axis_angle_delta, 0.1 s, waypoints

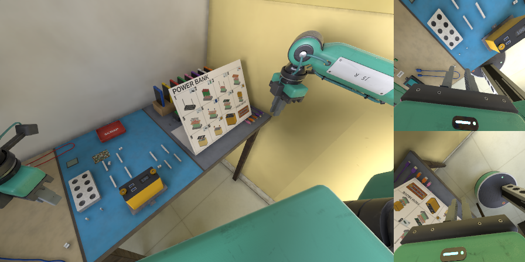R 437 -437 213, 0 0 -100, -99 14 0, 11. L 368 266 189, 0 0 -100, -49 -87 0, 27. Base. Camera 129 -27 559, 65 -23 -73, -33 -94 0

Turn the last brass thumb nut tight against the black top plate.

done
